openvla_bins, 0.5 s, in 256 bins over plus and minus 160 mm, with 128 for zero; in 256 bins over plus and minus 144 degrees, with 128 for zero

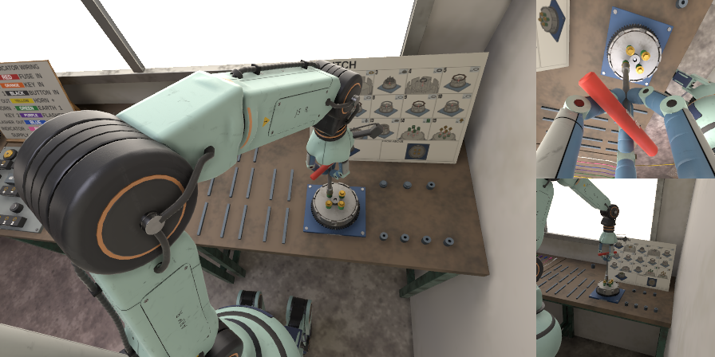R 143 -23 672, 18 47 87, -39 84 -37, 5, tips 0 -9 146, 9 6 146, -9 6 146. Base. Camera 810, -18 -47 -87

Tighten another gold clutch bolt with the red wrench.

127 124 120 126 124 120 0 128 128 128 128 128 128 128 128 128 128 128 128
